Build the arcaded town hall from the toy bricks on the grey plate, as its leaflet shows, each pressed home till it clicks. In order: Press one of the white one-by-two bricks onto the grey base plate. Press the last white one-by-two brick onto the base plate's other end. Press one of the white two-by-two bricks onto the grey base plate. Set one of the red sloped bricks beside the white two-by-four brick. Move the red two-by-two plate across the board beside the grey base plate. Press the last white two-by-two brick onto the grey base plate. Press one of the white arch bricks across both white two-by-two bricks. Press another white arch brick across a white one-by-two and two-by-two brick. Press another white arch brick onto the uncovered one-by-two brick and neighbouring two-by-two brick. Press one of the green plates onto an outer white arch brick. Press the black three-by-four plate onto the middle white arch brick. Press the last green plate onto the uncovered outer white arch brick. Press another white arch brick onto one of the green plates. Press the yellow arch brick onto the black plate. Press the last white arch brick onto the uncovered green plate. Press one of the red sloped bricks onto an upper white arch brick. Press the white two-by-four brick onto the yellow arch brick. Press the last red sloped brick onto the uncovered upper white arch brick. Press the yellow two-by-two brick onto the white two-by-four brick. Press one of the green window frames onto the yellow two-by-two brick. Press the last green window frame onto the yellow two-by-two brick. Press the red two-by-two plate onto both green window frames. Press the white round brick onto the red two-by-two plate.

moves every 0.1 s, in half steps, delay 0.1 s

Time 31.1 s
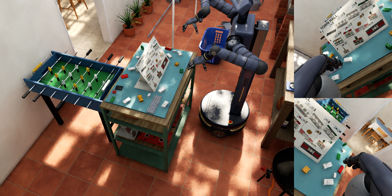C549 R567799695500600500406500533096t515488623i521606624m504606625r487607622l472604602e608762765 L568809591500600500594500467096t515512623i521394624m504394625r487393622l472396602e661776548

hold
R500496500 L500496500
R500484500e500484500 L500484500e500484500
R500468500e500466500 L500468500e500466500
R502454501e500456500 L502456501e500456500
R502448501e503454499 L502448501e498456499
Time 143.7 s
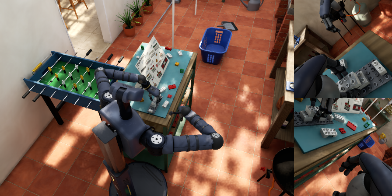C549 R533868523500600501497499600044t515517624i524577626m506576625r490540566l479539559e569800429 L485867566502600503409501541032t515478624i524431626m507431626r490457556l478458551e385804586

L497466501t500511500i500487500m500487500r500501504l500501503
L485474508m499489500r500502507l501502506
L469492514496500503500t500504500r500501504l501501503
L460500519t500501500r500500504l500500502
L465502519496500503500r500500502l500500502
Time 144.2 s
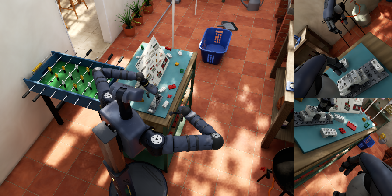C549 R533868523500600501497499600044t515517624i524577626m506576625r490540566l479539559e569800428 L480862568501600501409500541057t515489625i524418626m506417626r490459562l479461556e381802584

L479508512r500500502
L494516504r500500502
L498518499r500500502l500500502
L497514501r500501501
L495518502r500501501
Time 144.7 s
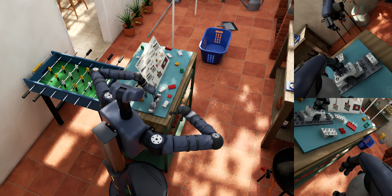C549 R533868523500600501497499600044t515517624i524577626m506576625r490540566l479539559e569800428 L476864570501600500409501541057t515489624i524418626m506418625r490459566l478461559e377802583

L496522503i500499500
L496522503l501500500
L494526504
L494526504i500499500m501500501
hold
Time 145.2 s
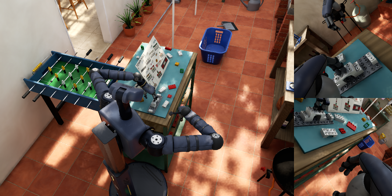C549 R533868523500600501497499600044t515517624i524577626m506576625r490540566l479539559e569800429 L476865570503600500409503541057t515489624i524418625m506417625r490460566l479461559e376802582

hold
L497510501
L501494498
L503484499m500500501
L501474498
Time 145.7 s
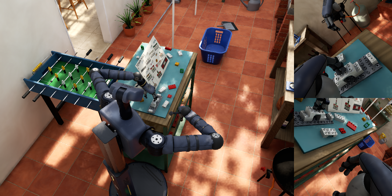C549 R533868523500600501497499600044t515517624i524577626m506576625r490540566l479539559e569800429 L476864570501600500409501541058t515489624i524417625m507417626r490460566l479461559e377802582

R499498497 L499460497i500501500
L498454499
L500460500m500500499
L502472501
L502486501
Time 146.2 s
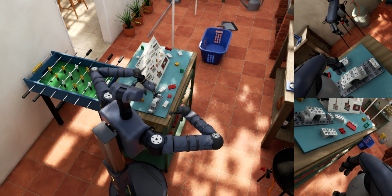C549 R533868523500600501497499600044t515517624i524577626m506576625r490540566l479539559e569800428 L476854570500600500409500541057t515489624i524417625m507417625r490460566l479461559e376800582

L500494500
hold
hold
hold
R500492500e500494500 L500494500e500484500
R500478500e500478500 L500478500e500470500
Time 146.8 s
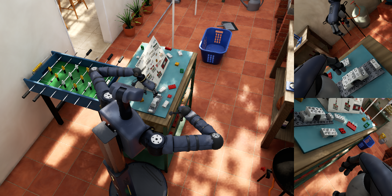C549 R533868523500600501497499600044t515517624i524577626m506576625r490540566l479539559e569800428 L476853570500600500409500541057t515489624i524417625m507417625r490460566l479461559e376800582

R500462500e500462500 L500462500e500460500
R498452499e500454500 L499452497e500454500
R498444499e501448498 L500444500e500452500
R500446500e501450498 L500446500e500452500
R502452501e500454500 L500454500e500454500
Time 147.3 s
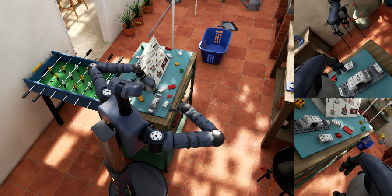C549 R533857523500600501497499600044t515517624i524577626m506576625r490540566l479539559e569789428 L476842570500600500409500541057t515489624i524417625m507417625r490460566l479461559e376789583

R500456500e500456500 L500456500e500456500
R500456500e500456500 L500456500e500456500
R500460500e500456500 L500460500e500456500
R500468500e499462502 L501470498e500458500
R500484500e500478500 L501484498e502476501
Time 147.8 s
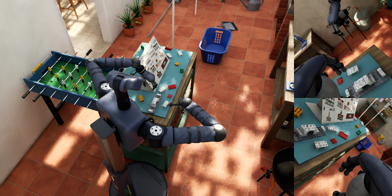C549 R533844523500600501497499600044t515517624i524577626m506576625r490540566l479539559e569777428 L476830570500600500409500541057t515489624i524417625m507417625r490460566l479461559e376776583

L500494500
hold
hold
hold
R499498497
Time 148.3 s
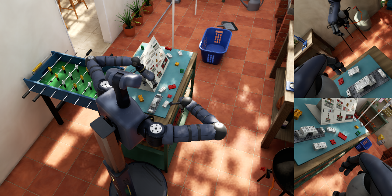C549 R533842523500600501497499600044t515517624i524577626m506576625r490540566l479539559e569774429 L476828570500600500409500541057t515489624i524417625m507417625r490460566l479461559e376773583

B500500503
L500500500 B500500510
B500500520
L497500501 B500500530
R496498503 B500500540
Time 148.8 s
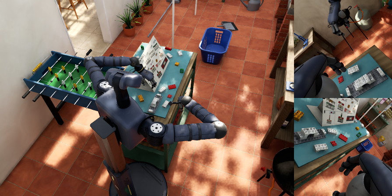C549 R531842526500600501494499600044t515517624i524577626m506576625r490540566l479539559e569774432 L473827571500600500408500539057t515489624i524417625m507417625r490460566l479461559e373773581

B500500548
L497500501 B500500555
R499500502 L497500501500498500500 B500500562
B500500568
B500500573
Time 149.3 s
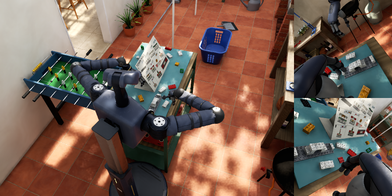C549 R515842543499600501475499597044t515517624i524577626m506576625r490540566l479539559e571774458 L450828576500600500402500520057t515489624i524417625m507417625r490460566l479461559e349773566

B500500576
B500500578
B500500579
B500500579
B500500578
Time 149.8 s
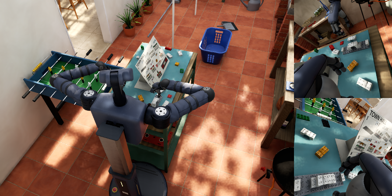C549 R486842562499600501448499586044t515517624i524577626m506576625r490540566l479539559e564774498 L414828575500600500400500490057t515489624i524417625m507417625r490460566l479461559e320773536

B500500575
B500500571
B500500566
B500500560
B500500552
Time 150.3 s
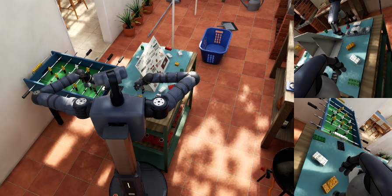C549 R454842572499600501426499568044t515517624i524577626m506576625r490540566l479539559e547774532 L381828564500600500407500463057t515489624i524417625m507417625r490460566l479461559e302773501

B500500544
R503500499 B500500536
B500500527
L504500502 B500500517
R504500500 L504500502500502500500
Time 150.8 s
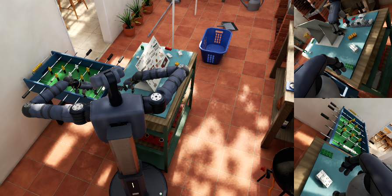C549 R435842573499600500417499555044t515517624i524577626m506576625r490540566l479539559e533774548 L364828554500600500414500449057t515489624i524417625m507417625r490460566l479461559e296773479

hold
hold
L503498499
hold
hold
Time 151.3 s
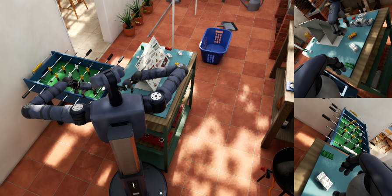C549 R434842573499600500416499554044t515517624i524577626m506576625r490540566l479539559e532774549 L364827553500600500414500449057t515489624i524417625m507417625r490460566l479461559e296773478

hold
L500500500
R500500500
hold
R500498500 L502500501
R503486499500504500500 L515502505500508500500
R508470502500510500500 L532504511500518500500
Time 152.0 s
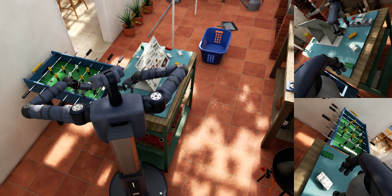C549 R434842573499600500416499554044t515517624i524577626m506576625r490540566l479539559e532774549 L364827553500600500414500449057t515489624i524417625m507417625r490460566l479461559e296773478

R529454505500520500500 L558506523500530500500
R553446510500528500500 L580512532500540500500
R582450515500536500500 L599518538500550500500
R604458519498542499500 L613524541500556500500e568526628
R615470519498544499500 L617532542500560500500e584528626
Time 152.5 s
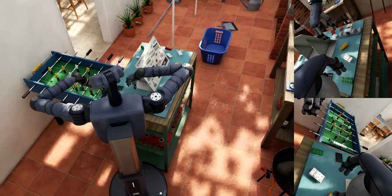C549 R445830575499600501430499571044t515517624i524577626m506576625r490540566l479539559e542769543 L381830560500600500402500478057t515489624i524417625m507417625r490460566l479461559e303778499

R619480519498544499500 L613538543502560501500e599530618
R618486518499544497500 L609548541500560500500e613536607
R615490519501544498500 L605556539500560500500e624538592
R602494518501540498500 L596572535501560498500e632540576
R589498514498534499500 L585584531503560499500
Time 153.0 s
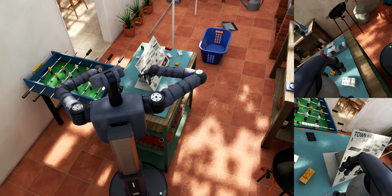C549 R477825580499600501465499594044t515517624i524577626m506576625r490540566l479539559e559768523 L412842571500600499406500535057t515489624i524417625m507417625r490460566l479461559e332787531

R568500510498526499500 L562588523502554501500
R547500509501518498500 L539584516502546501500
R522500504501510498500 L518570509503534499500
L505550503503522499500
L499526502500512500500
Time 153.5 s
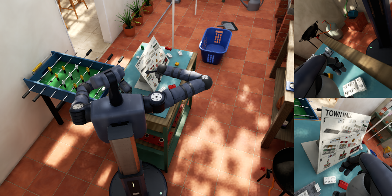C549 R494825583500600500487500599044t515517624i524577626m506576625r490540566l479539559e564768513 L427865577500600500432500573057t515489624i524417625m507417625r490460566l479461559e364798540

L498508499500504500500
R500500500 L500500500
hold
hold
hold
L499518502t500493500i500508500m500507500
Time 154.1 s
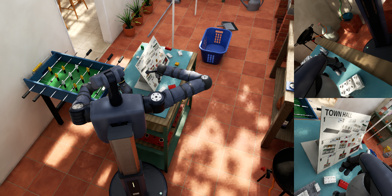C549 R494825583500600500487500599044t515517624i524577626m506576625r490540566l479539559e564768513 L427868577500600500436500577057t515489624i524417625m507417625r490460566l479461559e367799540

L501536503t500488500i500512500m500512500
L501532503i500512500m500512500
L502520501t500489500i500512500m500512500
L500508500t500490500i500512500m500512500
L498502499t500490500i500505500
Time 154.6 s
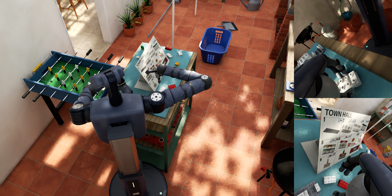C549 R494825583500600500487500599044t515517624i524577626m506576625r490540566l479539559e564768513 L427874577500600500436500577032t515478625i524431625m507430625r490460566l479461559e371802539

Lt500495499i499503499m500502499
L497500501t502482494i498508497m499506496r500500497l500500498
L498484499500498500500t503471489i498514495m499512494e485488504
L504464495500496500500t503469488i498515495m499514494r500500497l501500497e475480506
L527448486500490500500t503468488i498518494m499516494r500500497e473478505
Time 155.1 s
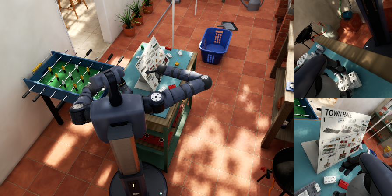C549 R494825583500600500487500599044t515517624i524577626m506576625r490540566l479539559e564768513 L427873577500600500436500576026t515475624i524434626m506433625r490460564l479460558e370801539

L554440470500484500500r500500497l501500498e478480505
L581444456500478500500r500500497l500500498e489484504
L601458446500474500500r500500497l500500498e507490503
L612470442500472500500e524496505
L612480441500474500500r500499497l500499498e538500505
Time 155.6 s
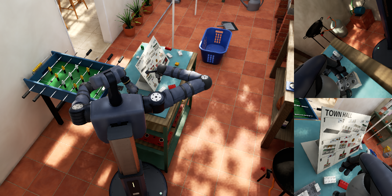C549 R494825583500600500487500599044t515517624i524577626m506576625r490540566l479539559e564768513 L444859568500600500424499565026t515474624i524434625m506434625r491460560l479460555e366797541

L612490441499474497500e547502504
L610500442499474497500e553506501
L594518447500476500500r499499499l500499498e553528490
L573532459500480500500e545536484
L539540479501488498500
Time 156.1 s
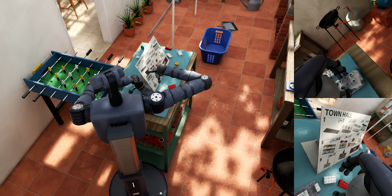C549 R494825583500600500487500599044t515517624i524577626m506576625r490540566l479539559e564768513 L473858552499600500410499545025t515474624i524434625m506434625r490459557l479459552e380799541

L512540494t504468488i497518494r500499499
L497526501
L497508501
hold
hold
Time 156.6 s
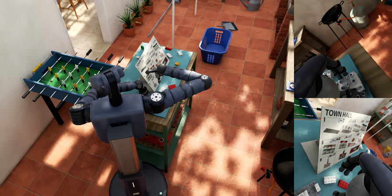C549 R494825583500600500487500599044t515517624i524577626m506576625r490540566l479539559e564768513 L479866550500600500408500540025t515474624i524434626m506434625r490458556l478459551e384804538

L499502506498498499500
L498504513496498498500
L498504510
L498504504
L500506500
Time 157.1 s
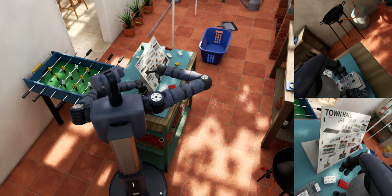C549 R494825583500600500487500599044t515517624i524577626m506576625r490540566l479539559e564768513 L479867552501600499408501539025t515474624i524434626m506434625r490458556l478459551e384805538

L501506498
hold
hold
Lt501483496i499509498m500508497
L500498500t500501500i500501500m500501500
Lt500501500i500499500m500499500
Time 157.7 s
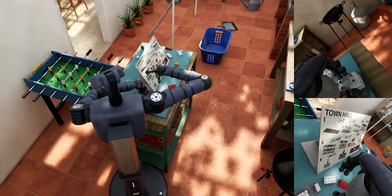C549 R494825583500600500487500599044t515517624i524577626m506576625r490540566l479539559e564768513 L479867552501600499408501539026t515475624i524434626m506434625r490458556l478459551e384805538

Lt500502500i500497500m500497500
L498498499t500502500i500496500m500496500
L498494499t500506500i500492500m500492500r500501502l500501501
L500480500t500513500i500486500m500486500r500503503l501503503
L497466501t500511500m500489500r500501506l500502505
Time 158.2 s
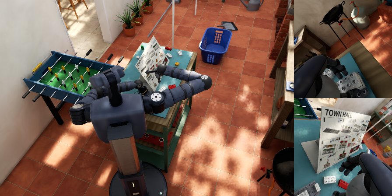C549 R494825583500600500487500599044t515517624i524577626m506576625r490540566l479539559e564768513 L478866551501600499408501539039t515481625i524427626m506427626r490459557l478459551e384805538

L483474507t500506500
L468490511502500501500r500500504
L460500514r500500502l501500502
L462502515502500501500r500500502
L476508509r500500502l501500502
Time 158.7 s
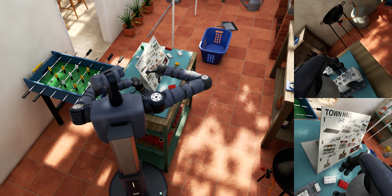C549 R494825583500600500487500599044t515517624i524577626m506576625r490540566l479539559e564768513 L472862554500600500408501539057t515489625i524417626m506418626r490460563l479461557e378803539

L493514501r500500502l500500502
L500516500r500500502
L500514500l500500502e503500499
L495518502i499499500m500499500l500500501
L494522504
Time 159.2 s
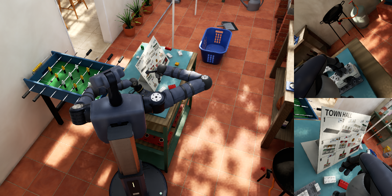C549 R494825583500600500487500599044t515517624i524577626m506576625r490540566l479539559e564768513 L470864555501600500408501539056t515489625i524418626m506418625r490460566l479461559e376804539

L494524504
L494524504
L494524504
Lm501500501
Li500499500
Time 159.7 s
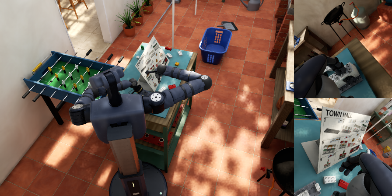C549 R493824583500600500487500599044t515517624i524577626m506576625r490540566l479539559e564768513 L470865555503600500408503539057t515489625i524418625m506417624r490460566l479461560e376805538

hold
L496520503m500500502
L500508500i499499500m500500502
L503492499
L503482499
L501472498
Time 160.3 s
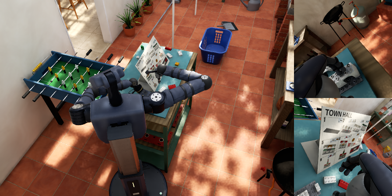C549 R494825583500600500487500599044t515517624i524577626m506576625r490540566l479539559e564768513 L470864555501600500408501539057t515489625i523417625m506417626r490460566l479461560e376804539

L499460497i500501500m500500499
L498454499
L500460500
L502472501e498478508
L502486501
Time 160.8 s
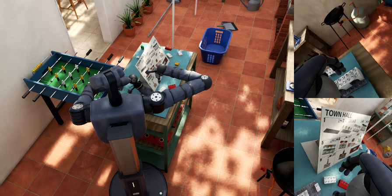C549 R494825583500600500487500599044t515517624i524577626m506576625r490540566l479539559e564768513 L470854555500600500408500539057t515489625i523418625m506417625r490460566l479461560e375799541

hold
hold
hold
B500500497
B500500486
B500500471
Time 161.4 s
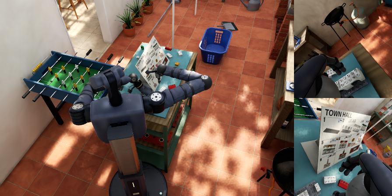C549 R494825583500600500487500599044t515517624i524577626m506576625r490540566l479539559e564768513 L470853555500600500408500539057t515489625i523418625m506417625r490460566l479461560e375797541

R505500498 B500500457
B500500446
L504498497 B500500437
B500500431
L501500498 B500500429
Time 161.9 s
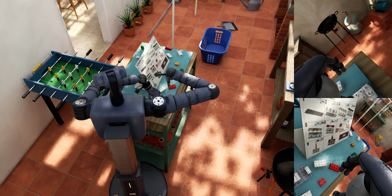C549 R515825571500600500504500600044t515517624i524577626m506576625r490540566l479539559e572768490 L487853547500600500416500554057t515489625i523418625m506417625r490460566l479461560e391797551

R499500497 B500500430
B500500433
B500500439
B500500449
R496498503 B500500462
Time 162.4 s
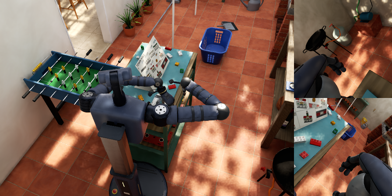C549 R543825546500600500530500595044t515517624i524577626m506576625r490540566l479539559e577768453 L510853531500600500433500574057t515489625i523418625m506417625r490460566l479461560e417797559

L496500503 B500500475
B500500489
R496500503 L496500505
hold
R499500502
